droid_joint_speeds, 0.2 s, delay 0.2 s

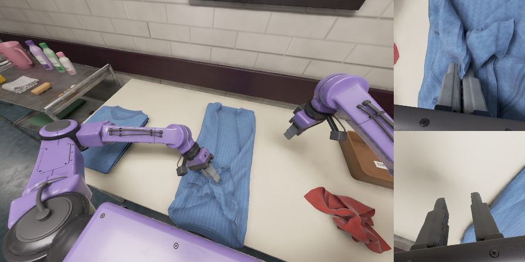R joints 79 49 118 100 -52 -132 56, 536 -228 137, 14 0 -99, -63 77 -8, 32. L joints 74 57 91 130 -53 -57 66, 320 15 41, -24 -72 -65, 0 67 -74, 7. Torso joints 626. Base. Head 17 52. Camera 122 22 555, 59 18 -78, 29 -96 0

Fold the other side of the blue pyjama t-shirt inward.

[0.00, 0.00, 0.00, 0.00, 0.00, 0.00, 0.00, 0.66, 0.00, 0.00, 0.00, 0.00, 0.00, 0.00, 0.00, 0.78, 0.000, 0.000, 0.000, 0.00, 0.00, 0.00]
